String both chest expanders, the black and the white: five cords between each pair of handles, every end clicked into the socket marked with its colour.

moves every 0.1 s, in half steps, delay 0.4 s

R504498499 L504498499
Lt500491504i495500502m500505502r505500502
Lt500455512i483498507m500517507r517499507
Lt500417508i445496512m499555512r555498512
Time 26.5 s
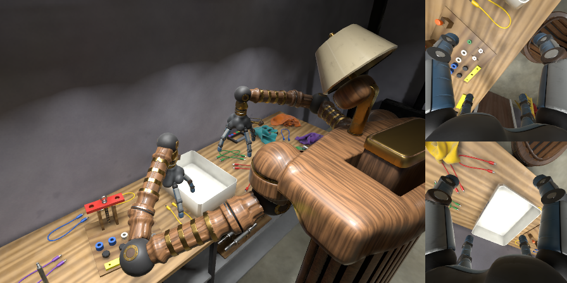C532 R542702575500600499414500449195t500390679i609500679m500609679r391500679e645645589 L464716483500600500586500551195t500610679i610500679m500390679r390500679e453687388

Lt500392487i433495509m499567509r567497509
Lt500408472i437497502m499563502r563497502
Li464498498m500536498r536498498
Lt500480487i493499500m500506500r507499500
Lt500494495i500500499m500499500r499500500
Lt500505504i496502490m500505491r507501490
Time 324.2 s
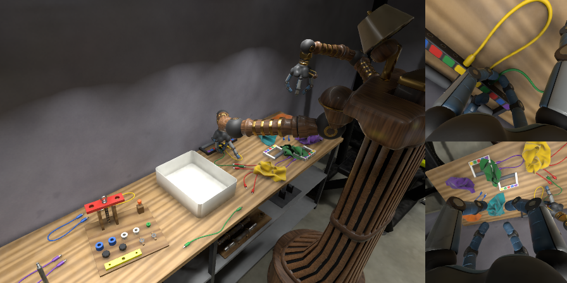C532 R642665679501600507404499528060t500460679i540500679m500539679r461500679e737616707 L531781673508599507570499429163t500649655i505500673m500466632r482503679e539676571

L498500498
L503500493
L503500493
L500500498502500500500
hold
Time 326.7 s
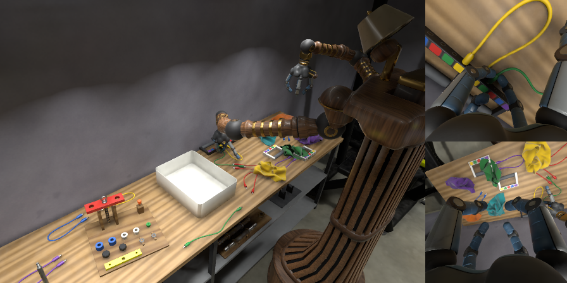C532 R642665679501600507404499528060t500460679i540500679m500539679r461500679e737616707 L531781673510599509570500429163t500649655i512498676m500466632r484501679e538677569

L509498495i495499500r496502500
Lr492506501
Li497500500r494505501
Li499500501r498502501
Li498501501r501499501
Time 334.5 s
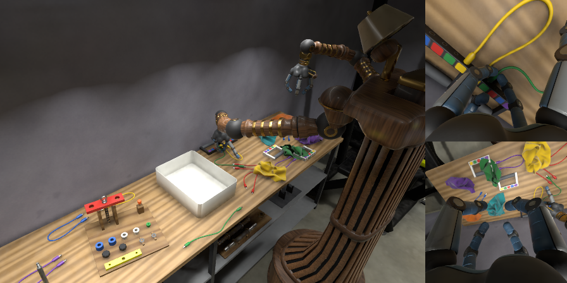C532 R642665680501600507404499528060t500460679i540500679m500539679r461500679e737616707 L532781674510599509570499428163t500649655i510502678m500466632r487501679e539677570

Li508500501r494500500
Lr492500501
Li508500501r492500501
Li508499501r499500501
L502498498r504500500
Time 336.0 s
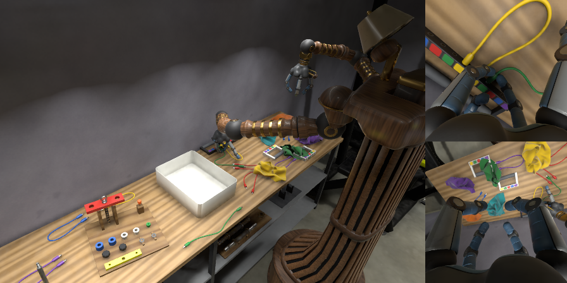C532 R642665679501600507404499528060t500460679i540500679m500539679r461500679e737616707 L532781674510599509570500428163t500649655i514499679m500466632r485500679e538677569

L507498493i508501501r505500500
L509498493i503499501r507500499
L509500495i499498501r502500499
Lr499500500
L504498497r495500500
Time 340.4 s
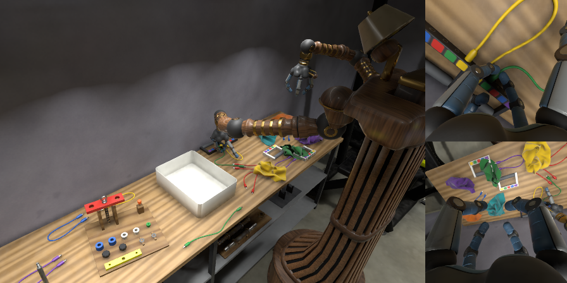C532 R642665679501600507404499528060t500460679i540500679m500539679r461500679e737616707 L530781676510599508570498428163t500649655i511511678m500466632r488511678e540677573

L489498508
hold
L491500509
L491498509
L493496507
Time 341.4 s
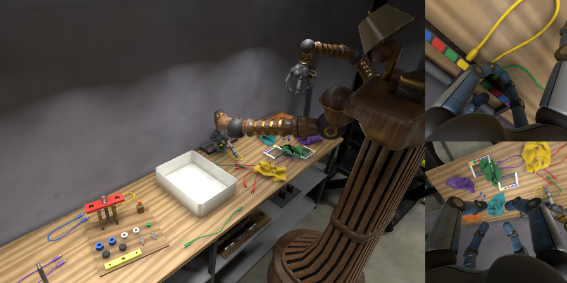C532 R642665679501600507404499528060t500460679i540500679m500539679r461500679e737616707 L530781676510599508570498428163t500649655i511512678m500466632r488512678e541677574

L505498495
hold
hold
hold
hold
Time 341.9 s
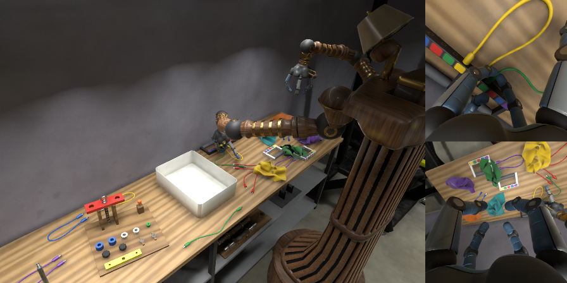C532 R642665680501600507404499528060t500460679i540500679m500539679r461500679e737616707 L532781674510599509570500428163t500649655i511503679m500466632r488502679e538677569

Li504500500r496500500
Li508500501r492500501
Li508500501
Lr495500501
Li503500501r501500500
Li498500500r504500499
Li493499500
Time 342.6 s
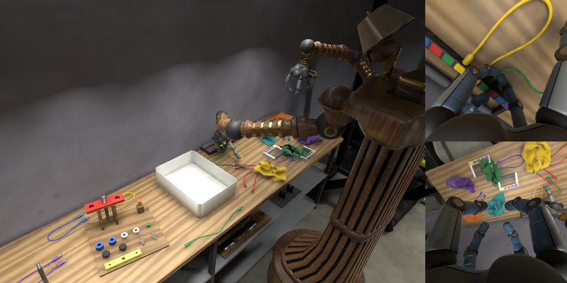C532 R642665679501600507404499528060t500460679i540500679m500539679r461500679e737616707 L532781674510599509570500428163t500649655i514503678m500466632r486503679e538677569

Li492499499
Li495499499r501499500
Li497498498
Li500498498
Li503498499
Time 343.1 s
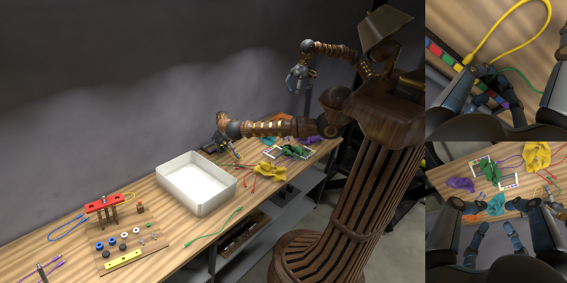C532 R642665679501600507404499528060t500460679i540500679m500539679r461500679e737616707 L532781674510599509570500428163t500649655i516503679m500466632r485503679e538677569

L502496498i505499500
L502486498i504500501
L502474498500502500500i502501502e499484506
L505460491500516502500i500501502
L507454481498532502500i499500501r500499500
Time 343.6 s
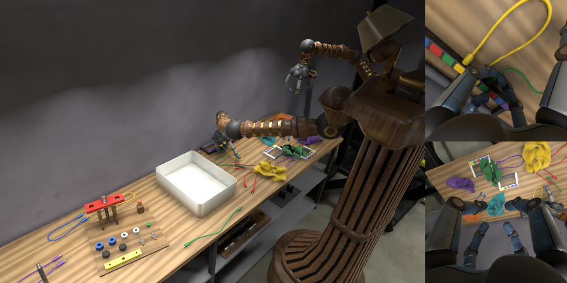C532 R642665679501600507404499528060t500460679i540500679m500539679r461500679e737616707 L532781674510599509570500428163t500649655i512501677m500466632r485502679e538677569

L510464470498550502500
L513478466498564502500i499499499r500498500e493486491
L515488461498570502500e493486493
L515490461496572503500e495486495
L515490461499572504500e493484493
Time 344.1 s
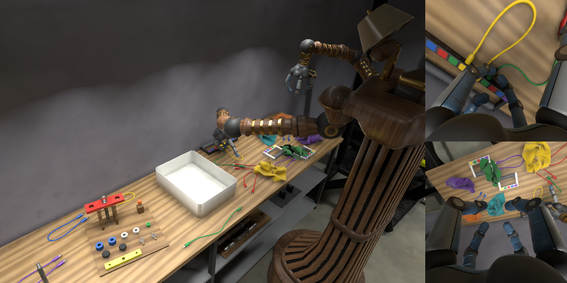C532 R642665679501600507404499528060t500460679i540500679m500539679r461500679e737616707 L533774671509599508560500420163t500649655i515501680m500466632r485502679e536672566

L514494459499572504500
L514494459499570504500
L516496459500570502500e494490485
L514498458500572502500e493490481
L514498459501572504500e493490481
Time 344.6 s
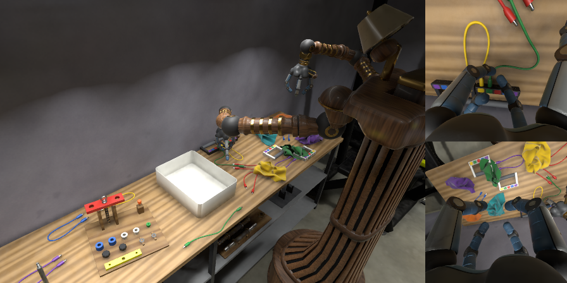C532 R642665679501600507404499528060t500460679i540500679m500539679r461500679e737616707 L536770661508600501498501400163t500649655i514501679m500466632r485500679e533667561

L514500459501570504500e493488479
L516498461502570502500e493488477
L516498459502570502500e493488477
L514500459502570502500e492484475
L513498462502566502500e494488475
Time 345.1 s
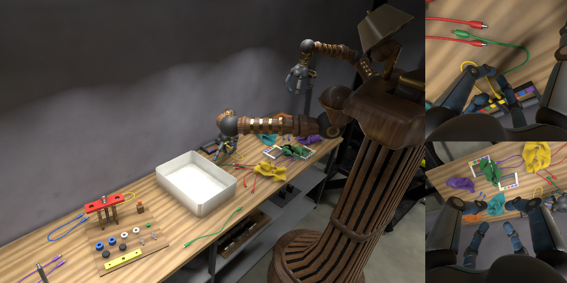C532 R642665679501600507404499528060t500460679i540500679m500539679r461500679e737616707 L539769650504600497434500425163t500649655i514501679m500466632r485500679e530663553

L513498466502558500500e495490479
L510498474502542500500
L506500483500526500500
L503498492500512500500
hold
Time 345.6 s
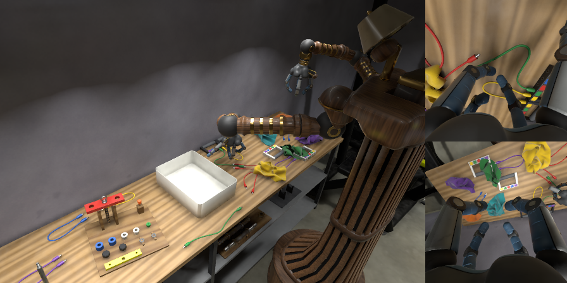C532 R642665679501600507404499528060t500460679i540500679m500539679r461500679e737616707 L543769639500600499401500484163t500649655i514501679m500466632r485500679e527658545

hold
hold
hold
hold
hold
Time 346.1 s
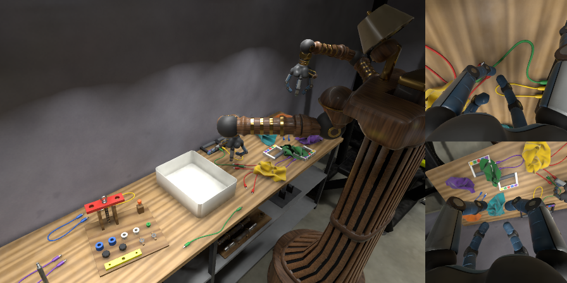C532 R642665679501600507404499528060t500460679i540500679m500539679r461500679e737616707 L544770635500600500400500507163t500649655i514501679m500466632r485500679e526657541

Li505499500r495500500
hold
hold
hold
hold
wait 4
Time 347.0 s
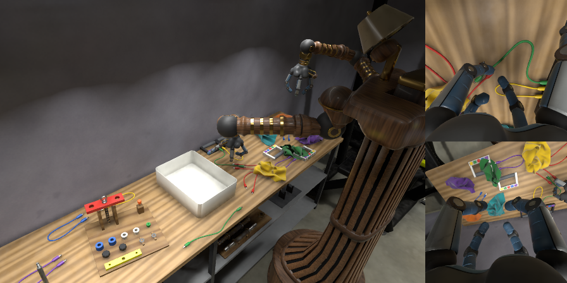C532 R642665679501600507404499528060t500460679i540500679m500539679r461500679e737616707 L544770635500600500400500506163t500649655i519500679m500466632r481500679e526657541

L500508500
L498520498
L496532499
L494538499500502500500
L496536499
L500530498e505518509
L500522498e504510514
L502516500e503512510
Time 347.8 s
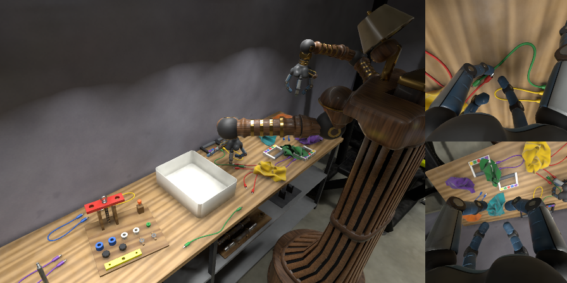C532 R642665679501600507404499528060t500460679i540500679m500539679r461500679e737616707 L543775635500600500400500507163t500649655i519500679m500466632r481500679e527660542

L504508499
Li501500501r498500501
Li502501502r497500502
Li503501502r496500502
Li492501499r508500499
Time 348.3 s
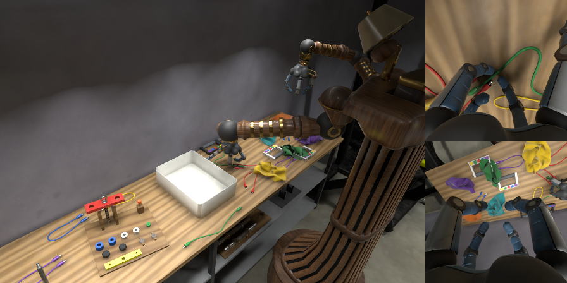C532 R642665679501600507404499528060t500460679i540500679m500539679r461500679e737616707 L542782635500600500400500507163t500649655i519500678m500466632r481500678e528664543

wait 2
Li492500499
Li492499499r503499500
Lr504499500
hold
Li501500500
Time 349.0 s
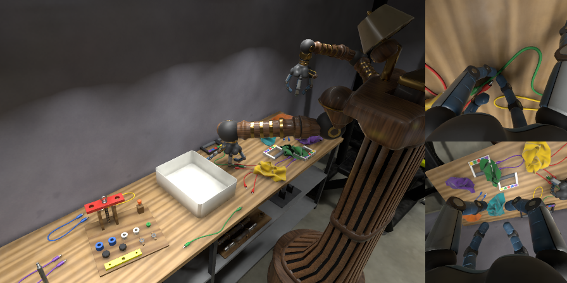C532 R642665679501600507404499528060t500460679i540500679m500539679r461500679e737616707 L542782635500600500400500507163t500649655i512501677m500466632r488500677e528664543

Li502500500
Li502500500
Li502500500
Li501500500
hold
L502504498
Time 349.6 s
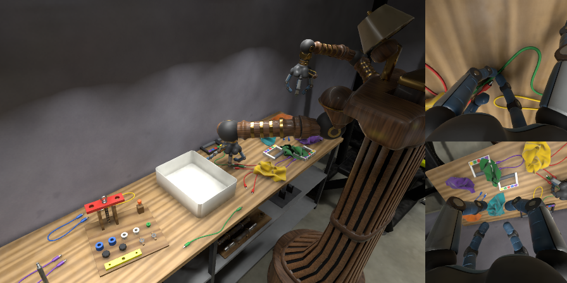C532 R642665679501600507404499528060t500460679i540500679m500539679r461500679e737616707 L542782635500600500400500507163t500649655i510500679m500466632r489500679e528664543

L496498501
L486492504
L468492515i497501500r503500499
L453494523
L449498526i497500499
L447498524i498500499e506504529
L447498524e507502531
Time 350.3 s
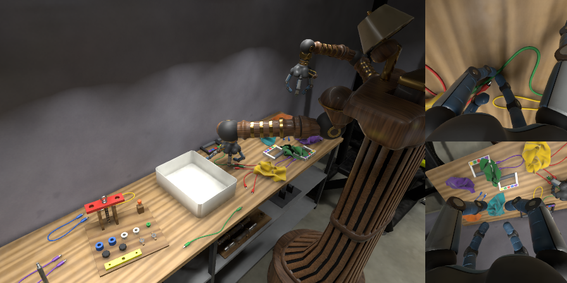C532 R642665679501600507404499528060t500460679i540500679m500539679r461500679e737616707 L541781636500600500400500507163t500649655i512500679m500466632r490499679e528664543

L449496524
L462500518
L477502511
L490502503
L498500500i497501499
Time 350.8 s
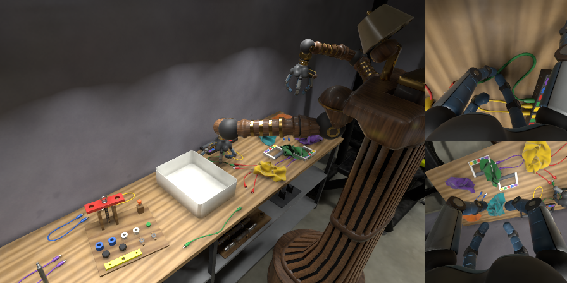C532 R642665679501600507404499528060t500460679i540500679m500539679r461500679e737616707 L526781643501600499400501507163t500649655i512500680m500466632r490499679e529665549

Li496501498
Li495502497
Li504501500r492501501
Li508501501
Li508500501r492501501
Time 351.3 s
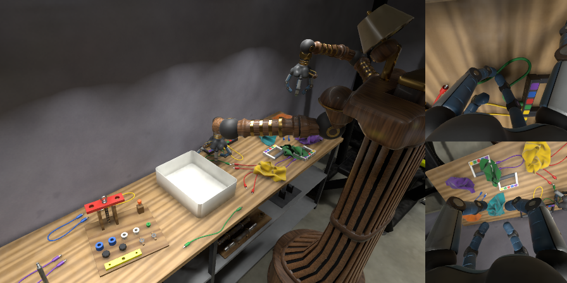C532 R642665679501600507404499528060t500460679i540500679m500539679r461500679e737616707 L520782646500600500400500507163t500649655i511499680m500466632r490499679e530666552

Li509499501r492501501
Li509498502r492501500
Li508497503r492500500
Li501498502
Li493498500r500499500
Li492499499r503500500
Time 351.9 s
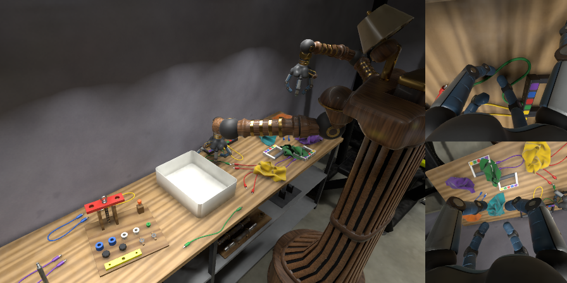C532 R642665679501600507404499528060t500460679i540500679m500539679r461500679e737616707 L520782646500600500400500507163t500649655i517500679m500466632r483500679e530666552

Li492500499r504500500
Li494501499
Li498503500
Li503504501
Li509504502
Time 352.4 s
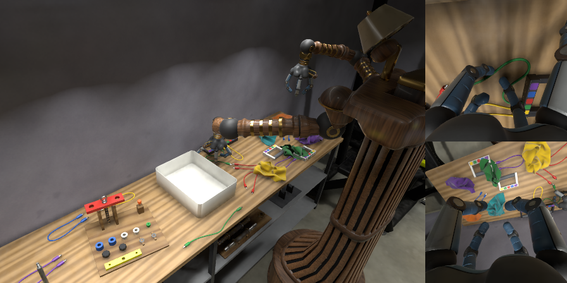C532 R642665679501600507404499528060t500460679i540500679m500539679r461500679e737616707 L520782646500600500400500507163t500649655i515498680m500466632r477500679e530666552

L502496498i508503501r501499500
L502488498i508501501
L504474499i509497502
L514454496500504500500i503497500
L527442492500510500500i500498499r500501500e493466491
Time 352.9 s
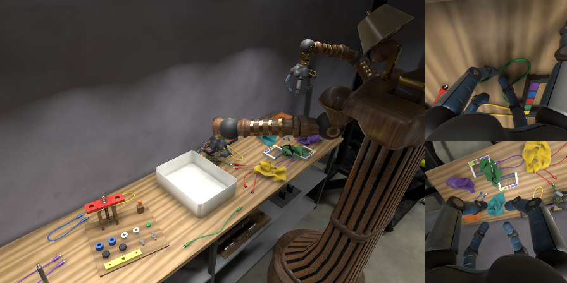C532 R642665679501600507404499528060t500460679i540500679m500539679r461500679e737616707 L520782646500600500400500507163t500649655i512501679m500466632r480500679e530666552

L560452485500522500500e492468489
L588472477500532500500e494478489
L590488477500534498500e497490494
L574494481498528498500e501494504
L555502486498518498500e501500508
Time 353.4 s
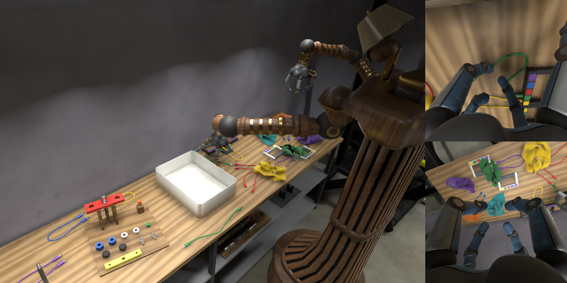C532 R642665679502600507404499528060t500460679i540500679m500539679r461500679e737616707 L523773645500600500401500511163t500649655i521500680m500466632r481500679e528660549

L533502491500512498500
L516500496
L506496499500502500500
hold
hold
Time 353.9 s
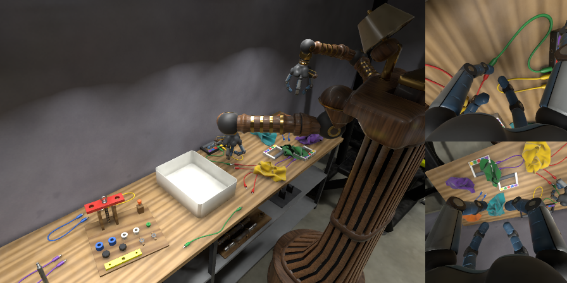C532 R642665679501600507404499528060t500460679i540500679m500539679r461500679e737616707 L543769640499600500407500536163t500649654i520500679m500466632r481500679e527656546

hold
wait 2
L495508495500494500500
L491518491500488500500
L486530488500482500500
L482538487500480500500
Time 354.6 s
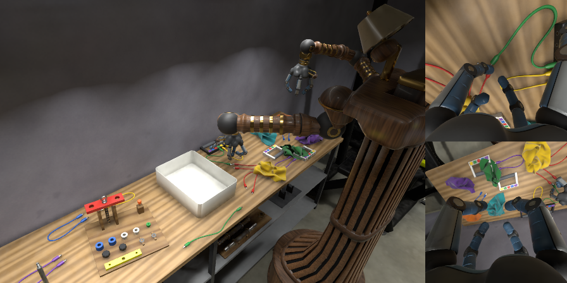C532 R642665679501600507404499528060t500460679i540500679m500539679r461500679e737616707 L545769640500600500408500539163t500649654i520500679m500466632r481500679e527656546

L486536490500486500500
L497532494
L500524498e504512512
L502518500
L502508500
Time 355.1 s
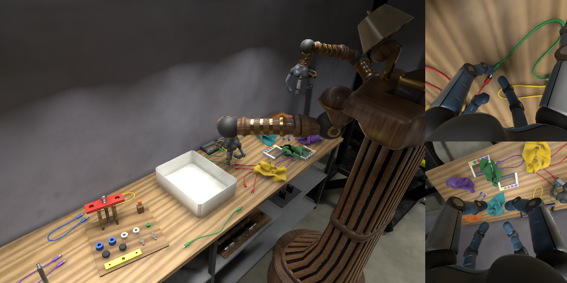C532 R642665679501600507404499528060t500460679i540500679m500539679r461500679e737616707 L541776638500600500404500527163t500649654i520500679m500466632r481500679e528660544

Lr499499500
Li501500500r498499501
Li502500501r497499501
Li492500499r508499499
L504504497
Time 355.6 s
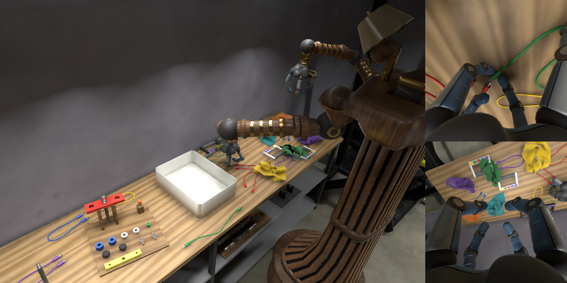C532 R642665679501600507404499528060t500460679i540500679m500539679r461500679e737616707 L540782637500600500403500525163t500649654i519500679m500466632r481500679e528663545

hold
Li499500501r501500501
Li500500501r500499501
Li501500501r499499501
Li502500501r498499501
Li503500501
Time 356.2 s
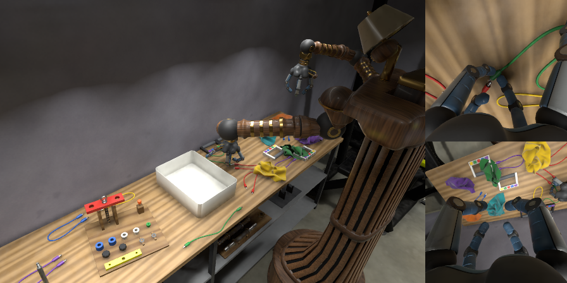C532 R642665679501600507404499528060t500460679i540500679m500539679r461500679e737616707 L540782637500600500403500525163t500649654i515500679m500466632r485500679e528663545

Li504500502r496500502
Li505500502
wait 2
L502502498
L502500498
L502498498r498500502
Li503500501r501500501
Li498500500r504500499
Li495500499r505499499
Li496500500
Li488500495r512500493
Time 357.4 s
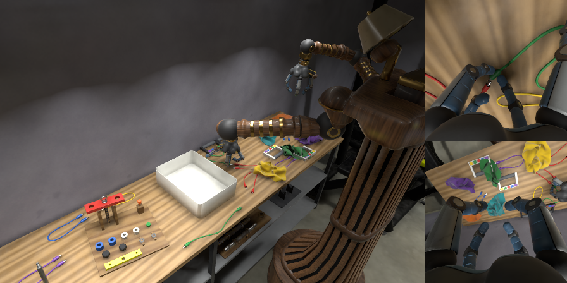C532 R642665679501600507404499528060t500460679i540500679m500539679r461500679e737616707 L540781637500600500403500525163t500649654i518500680m500466632r484500680e528663545

Li484500492r515500491
Li485500492
Lr512500493
hold
Lr511501494
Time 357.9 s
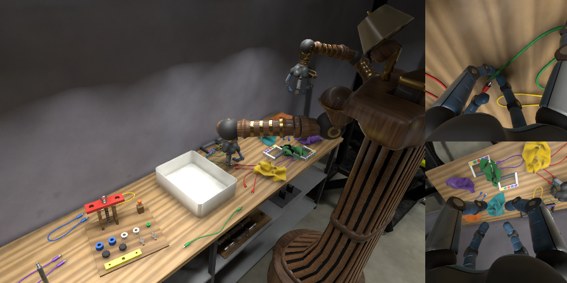C532 R642665679501600507404499528060t500460679i540500679m500539679r461500679e737616707 L540781637500600499403500525163t500649654i516500681m500466632r488500679e528663545

hold
hold
hold
hold
hold
L502500498
